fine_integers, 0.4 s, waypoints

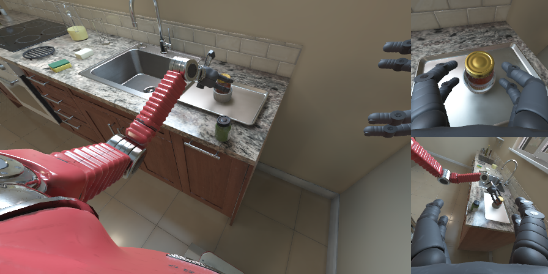R 457 -101 352, 12 93 -34, 93 1 36, 126, tips 18 -74 147, 18 74 147, -18 74 147, -18 -74 147. L 732 312 101, 81 -21 -56, -25 -97 -1, 80, tips 19 48 146, 18 -48 146, -18 -49 147, -18 49 147. Camera 90 37 520, 58 32 -75, 48 -88 0
45717,-10125,35198,-13260,-17321,-13254,12610,1842,-7381,14668,1842,7363,14674,-1842,7363,14674,-1842,-7363,14674,73169,31199,10097,26496,-3460,14181,7952,1852,4755,14612,1842,-4798,14639,-1843,-4864,14675,-1842,4867,14695

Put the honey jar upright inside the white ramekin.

45706,-10113,35214,-13258,-17330,-13265,12610,1842,-7381,14668,1842,7362,14675,-1842,7362,14675,-1842,-7362,14674,67311,32754,15366,26504,-3471,14154,7963,1851,4776,14611,1842,-4846,14636,-1842,-4853,14679,-1842,4773,14694
